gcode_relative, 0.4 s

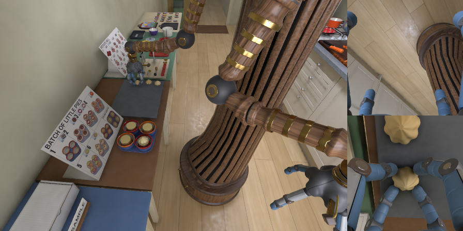R 464 -580 32, 0 0 -100, 91 41 0, 45, tips 0 -32 179, 33 0 179, 0 33 179, -32 0 179. L 110 589 223, 0 0 -100, 97 -25 0, 195, tips 0 110 179, 110 0 179, 0 -110 179, -110 0 179. Base. Camera 580 623 841, -23 -66 -72, -94 34 -1

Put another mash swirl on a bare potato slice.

T1 G91 G1 X0.4 Y0.1 Z33.6 A0.0 B0.0 C0.0 S28.7
T1 M100 (index) -1.5 -0.1 -0.5
T1 M100 (middle) 0.0 -0.9 -0.5
T1 M100 (ring) 1.2 -0.1 -0.4
T2 G91 G1 X0.4 Y-0.3 Z0.1
